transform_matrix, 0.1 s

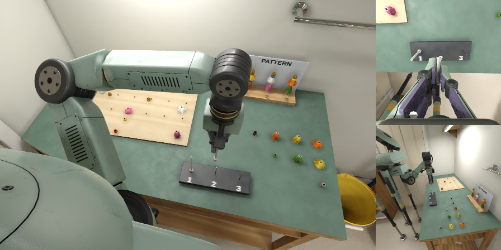R 493 -149 210, 1 1 -100, 1 -100 -1, 5. Base. Camera 178 -151 738, 56 15 -82, 22 -97 -2
matrix: 1.000 0.013 0.006 0.493 0.013 -1.000 0.007 -0.149 0.006 -0.007 -1.000 0.210; gripper: 0.005
base: 0.000 0.000 0.000

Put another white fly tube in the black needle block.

matrix: 1.000 0.003 0.003 0.490 0.003 -1.000 -0.001 -0.156 0.003 0.001 -1.000 0.202; gripper: 0.000
